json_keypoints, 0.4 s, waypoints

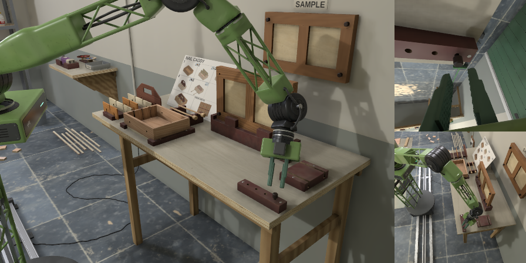R 896 -382 68, -32 -47 -82, 83 -56 0, 24. Base. Camera 512 -1160 609, 18 90 -39, 98 -21 -3
{"arm": {"points": [934.5, -325.5, 166.4, 877.9, -369.4, 67.6, 914.6, -394.3, 67.6]}, "base": [0.0, 0.0, 0.000]}

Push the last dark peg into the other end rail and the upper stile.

{"arm": {"points": [931.6, -331.1, 139.5, 874.5, -375.7, 41.4, 911.3, -400.6, 41.3]}, "base": [0.0, -0.1, 0.000]}
